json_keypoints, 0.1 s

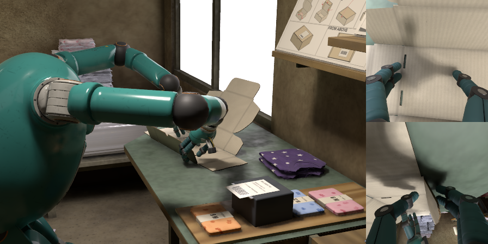R 500 -68 29, -8 58 -81, -99 -13 1, 33, tips 0 -26 145, 12 25 147, -12 25 146. L 566 136 22, 36 12 -92, 18 -98 -5, 104, tips 0 61 146, 12 -59 147, -12 -60 146. Base. Camera -74 -1456 571, 35 90 -27, 93 -36 0
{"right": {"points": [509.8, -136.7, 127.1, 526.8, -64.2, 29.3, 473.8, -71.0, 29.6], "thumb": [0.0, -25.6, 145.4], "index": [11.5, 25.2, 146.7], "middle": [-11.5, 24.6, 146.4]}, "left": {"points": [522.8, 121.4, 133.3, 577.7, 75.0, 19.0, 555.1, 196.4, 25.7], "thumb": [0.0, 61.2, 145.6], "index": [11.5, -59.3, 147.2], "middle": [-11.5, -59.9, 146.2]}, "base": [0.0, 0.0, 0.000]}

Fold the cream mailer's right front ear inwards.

{"right": {"points": [519.2, -137.4, 129.2, 539.8, -64.3, 31.3, 478.5, -72.7, 31.7], "thumb": [0.0, -30.6, 145.4], "index": [11.5, 29.7, 146.7], "middle": [-11.5, 29.1, 146.4]}, "left": {"points": [521.9, 122.5, 121.3, 572.1, 86.5, 4.9, 553.3, 193.3, 14.7], "thumb": [0.0, 54.0, 146.7], "index": [11.5, -58.9, 147.1], "middle": [-11.5, -59.5, 146.3]}}
